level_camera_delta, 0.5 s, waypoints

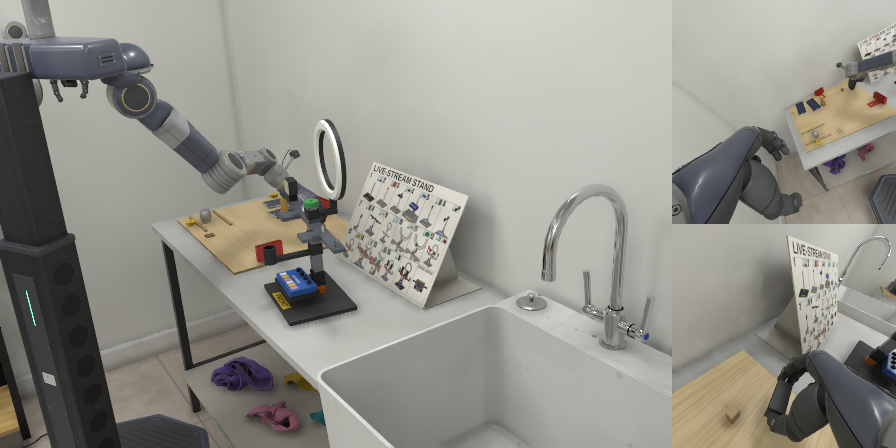R -122 743 2007, 24 94 26, 74 0 -68, 41, tips 15 17 124, 23 74 126, 6 74 125, -10 41 57, -21 40 52. L -852 335 2155, 10 98 -15, -81 0 -58, 55, tips 15 -12 125, 24 -82 126, 6 -82 126, -10 -40 66, -21 -39 59. Base. Camera 828, -3 36 93, 100 8 0

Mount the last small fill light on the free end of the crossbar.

R468455490500466501486t501515497i499492498m500492498r499501499l500501499 L500500500500500500501t500500500i500500500m500500500r500500500l501500500 B500500500
